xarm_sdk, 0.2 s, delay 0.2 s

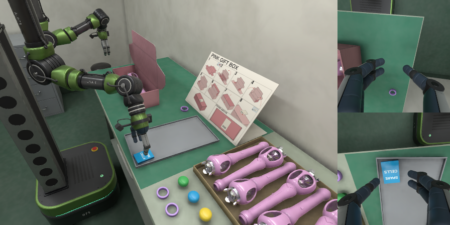R 331 -524 68, -1 1 -100, -3 100 1, 60, tips 0 -39 146, 12 38 146, -12 38 146. L 397 350 153, 0 -8 -100, -1 100 -8, 39, tips 0 29 146, 12 -28 147, -12 -28 147. Base. Camera 176 -1077 628, 36 73 -58, 90 -44 0
right.set_servo_cartesian([331.1, -524.5, 67.9, 179.2, -0.3, -178.3])
right.set_gripper_position(405)
right.move_thumb(0.0, -39.0, 145.6)
right.move_index(11.5, 38.1, 146.5)
right.move_middle(-11.5, 38.2, 146.4)
left.set_servo_cartesian([396.9, 350.1, 153.4, -175.2, -0.2, -179.2])
left.set_gripper_position(264)
left.move_thumb(0.0, 28.6, 145.7)
left.move_index(11.5, -27.8, 147.1)
left.move_middle(-11.5, -27.6, 147.0)
base.move(0.0, 0.0, 0.0)

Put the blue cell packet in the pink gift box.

right.set_servo_cartesian([332.3, -522.1, 25.2, 179.8, 0.1, -178.2])
right.set_gripper_position(407)
right.move_thumb(0.0, -38.9, 145.6)
right.move_index(11.5, 37.6, 146.4)
right.move_middle(-11.5, 37.8, 146.4)
left.move_thumb(0.0, 28.8, 145.7)
left.move_index(11.5, -27.6, 147.1)
left.move_middle(-11.5, -27.5, 147.0)
